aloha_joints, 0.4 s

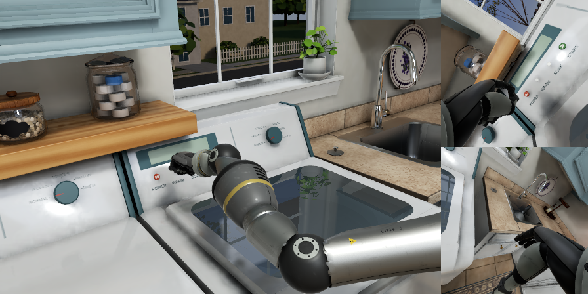R joints 133 12 -75 114 -99 107 -82, 498 74 1168, 0 0 -100, 100 0 0, 81, tips 13 -10 103, 18 89 104, 3 90 105, -11 90 102, -24 88 86. L joints -32 70 75 79 40 -44 20, 429 842 1082, 17 54 -82, -63 -58 -52, 0, tips 27 -65 80, 24 -93 102, 4 -34 53, -8 -32 49, -18 -31 45. Torso joints 183. Camera -462 530 1499, 92 20 -34, 20 -98 -5
[-0.554, 1.215, 1.312, 1.385, 0.690, -0.776, 0.351, 0.00, 0.027, -0.065, 0.080, 0.024, -0.093, 0.102, 0.004, -0.034, 0.053, -0.008, -0.032, 0.049, -0.018, -0.031, 0.045, 2.321, 0.205, -1.301, 1.984, -1.733, 1.868, -1.424, 1.00, 0.013, -0.010, 0.103, 0.018, 0.089, 0.104, 0.003, 0.090, 0.105, -0.011, 0.090, 0.102, -0.024, 0.088, 0.086, 0.183]

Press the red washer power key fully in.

[-0.544, 1.281, 1.201, 1.217, 0.731, -0.637, 0.355, 0.00, 0.027, -0.065, 0.079, 0.024, -0.093, 0.102, 0.004, -0.034, 0.053, -0.008, -0.032, 0.049, -0.018, -0.031, 0.045, 2.321, 0.206, -1.301, 1.984, -1.733, 1.868, -1.424, 1.00, 0.013, -0.010, 0.103, 0.018, 0.089, 0.104, 0.003, 0.090, 0.105, -0.011, 0.090, 0.102, -0.024, 0.088, 0.086, 0.183]
